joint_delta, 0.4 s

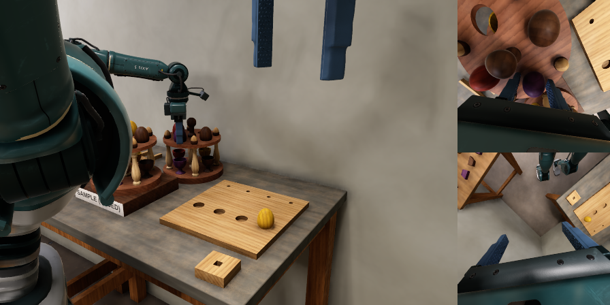R joints 6 134 27 111 -37 98 -146, 298 -291 456, 0 0 -100, 0 100 0, 110. L joints 112 76 -123 88 -85 79 -11, 431 498 143, -1 1 -100, -35 -94 0, 52. Torso joints 457. Base. Camera 67 -613 492, 41 85 -33, 90 -44 -1

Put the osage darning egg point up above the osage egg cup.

R500500500500500500500500 L506502504502500510500500 B500500500
